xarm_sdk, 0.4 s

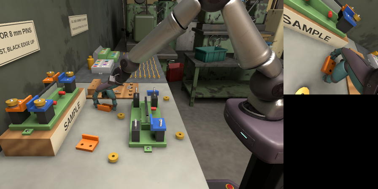R 644 -155 14, 1 0 -100, 94 -35 1, 69, tips 15 5 124, 24 88 125, 6 89 125, -10 40 66, -21 39 60. Base. Camera 502 531 408, -3 -90 -44, -100 2 1
arm.set_servo_cartesian([643.7, -154.8, 14.3, 179.5, 0.1, 69.2])
arm.set_gripper_position(610)
arm.move_thumb(15.0, 4.5, 124.5)
arm.move_index(24.0, 88.1, 125.4)
arm.move_middle(6.3, 88.8, 125.3)
arm.move_ring(-9.8, 40.3, 65.8)
arm.move_little(-21.0, 38.7, 59.8)
base.move(0.0, 0.0, 0.0)

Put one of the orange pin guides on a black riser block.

arm.set_servo_cartesian([643.4, -154.7, 12.6, 179.7, 0.0, 69.2])
arm.set_gripper_position(482)
arm.move_thumb(14.9, 10.9, 124.4)
arm.move_index(24.0, 79.2, 125.4)
arm.move_middle(6.3, 80.3, 125.3)
arm.move_ring(-9.9, 40.4, 65.9)
arm.move_little(-20.7, 38.6, 59.7)
base.move(-0.1, 0.0, 0.0)
